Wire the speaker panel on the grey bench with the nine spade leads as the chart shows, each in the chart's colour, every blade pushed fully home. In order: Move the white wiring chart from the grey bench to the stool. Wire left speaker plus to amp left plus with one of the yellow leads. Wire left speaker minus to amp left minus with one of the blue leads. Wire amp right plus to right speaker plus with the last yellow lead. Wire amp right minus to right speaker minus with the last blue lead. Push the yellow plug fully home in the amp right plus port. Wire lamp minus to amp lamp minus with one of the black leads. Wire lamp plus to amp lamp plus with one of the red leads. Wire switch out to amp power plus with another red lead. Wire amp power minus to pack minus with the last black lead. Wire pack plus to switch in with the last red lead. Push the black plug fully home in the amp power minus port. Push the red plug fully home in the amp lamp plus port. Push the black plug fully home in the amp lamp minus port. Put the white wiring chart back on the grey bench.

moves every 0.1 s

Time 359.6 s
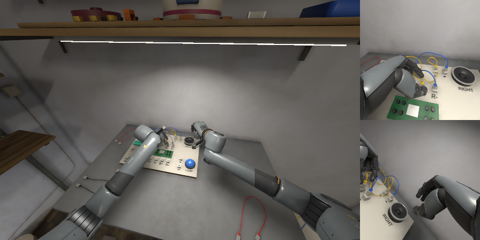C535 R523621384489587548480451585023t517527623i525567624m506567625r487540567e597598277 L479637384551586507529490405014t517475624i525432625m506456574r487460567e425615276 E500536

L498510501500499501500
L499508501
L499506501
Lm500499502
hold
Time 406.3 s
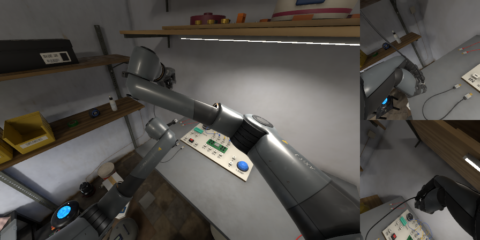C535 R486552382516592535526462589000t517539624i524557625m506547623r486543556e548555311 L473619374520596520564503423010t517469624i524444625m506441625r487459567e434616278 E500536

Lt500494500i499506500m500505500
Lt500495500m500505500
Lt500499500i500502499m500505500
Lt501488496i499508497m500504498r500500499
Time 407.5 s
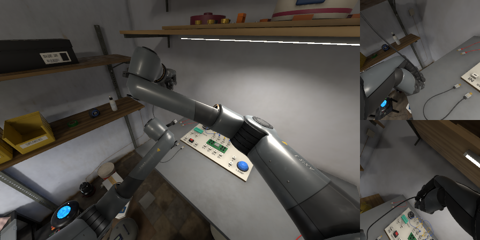C535 R487553380513594533530465589000t517539624i524557625m506547623r486543556e548557311 L472618373520596521560505420000t515460622i524447625m506452621r487459559e433616277 E500536

R510517484496508513500 L491490496505513504500r500499497
R512523478495510517500t502512496i499488495m500497498 L488486495507517504500
R514528474494512521500t503515494i499487494m500496497e524525496 L486484493509521505500
R516532470493513521500t503517493i499486494m500495497e537509497 L485483492510523505500t506475489m500507497r500499499
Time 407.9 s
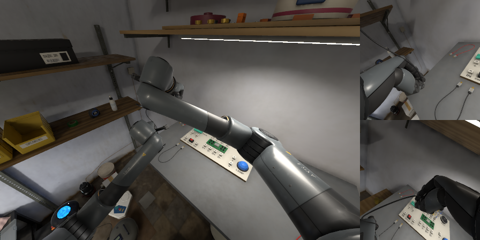C535 R491562372494596526548479585000t517539624i524556625m506546623r486543556e555566310 L468613371519595526540517410000t514460622i524447626m506452621r487458557e422616272 E500536

R518534468493512518500t504520491i499484493m500494496e544503495 L486482492510523505500
R520537465494510515500t504522491i499483493m500493496e542510491 L489481492510524506500
R519540463495507511500t505524489i498482492m500492495e539516487 L491481492510524506500
R517539464496505507500e539510486 L495482493510523506500
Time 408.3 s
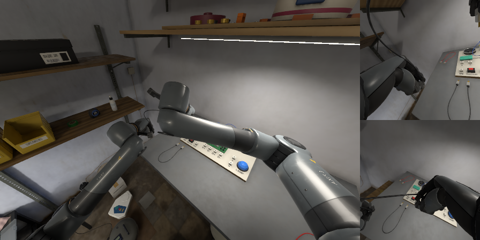C535 R498580355475594521563499577000t517540623i524556625m506545622r486543556e573571306 L462604368522592533500534406000t515460622i524447626m506452622r486458556e408614264 E500536

R515536467497503504500i498481491e536496488 L499483493510523505500
R513529473498502502500e532489490 L502483493509524505500
R509520481e520486494 L503482493509523505500
R505511490499500501500e512490496 L503483494509522505500
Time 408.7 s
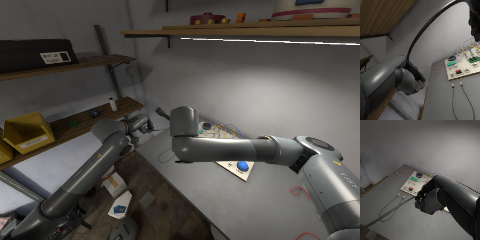C535 R503591345472594521565502576000t517540623i524556625m506545622r486543556e586568302 L464596365527589538465545418000t515460622i524447626m506452622r486458556e397607261 E500536

R502505496t504521491i499482492m500494496e505495498 L503485495508520505500
R500501499499500500500t503515495i499486494m500497498 L502488497507515503500
R500500500t503509497i499489496m500499500 L502492498504510502500
L501495498502506501500
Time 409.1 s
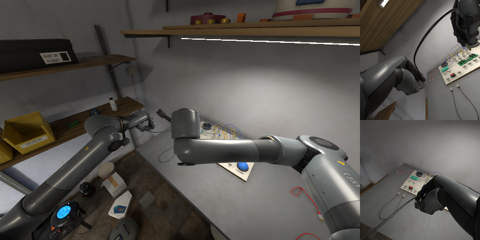C535 R503592344472594520565503576000t517539623i524556625m506546622r486543556e588566301 L465592363530587539447550431000t515460622i524447626m506452622r486458556e390600261 E500536

hold
Rt502511497
hold
hold
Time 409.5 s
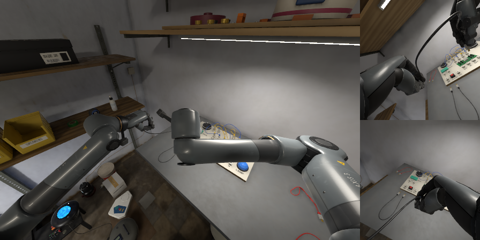C535 R503592344472594520565503576000t517539624i524556625m506546623r486543556e587566301 L465592363531587539447550432000t515460622i524447626m506452622r486458556e390599261 E500536

hold
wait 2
B501500498
B503500490
B507500476
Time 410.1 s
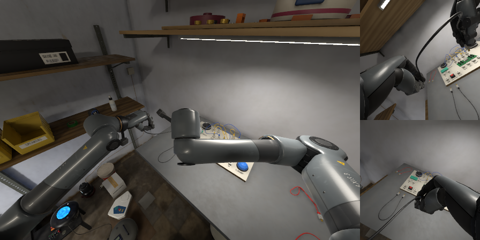C535 R503592344472594520565503576000t517539624i524556625m506546623r486543556e588566302 L465592363531587539447550432000t515460622i524447626m506452622r486458556e390599261 E500536

B512500459
R503501502 L503501502 B517499446
L504501503 B520499436
B523499430
